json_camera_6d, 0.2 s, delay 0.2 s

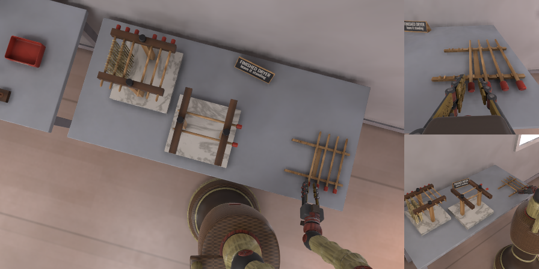R 530 253 1355, 21 -71 67, 96 26 -3, 34. Base. Camera 1412, 0 -7 -100
{"arm": {"position": [0.530, 0.253, 1.355], "rotation": [0.157, -0.648, -0.745, 0.965, 0.262, -0.025], "gripper": 0.034}, "base": [0.000, 0.000, 0.000]}

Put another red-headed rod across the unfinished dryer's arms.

{"arm": {"position": [0.529, 0.254, 1.368], "rotation": [0.158, -0.650, -0.744, 0.964, 0.264, -0.026], "gripper": 0.034}, "base": [0.000, 0.000, 0.000]}
